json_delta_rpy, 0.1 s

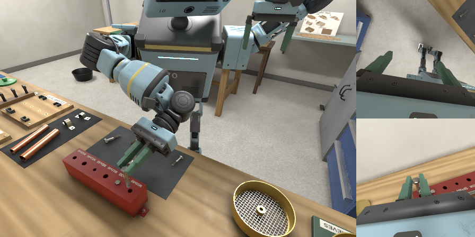R 687 -74 158, 77 -54 -34, -57 -82 1, 18. L 323 287 352, 0 0 -100, 0 -100 0, 110. Base. Camera 968 60 504, -81 -5 -58, -8 100 2

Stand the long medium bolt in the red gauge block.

{"right": {"position": {"x": 0.0, "y": 0.8, "z": -5.7}, "grip": 0.00}}
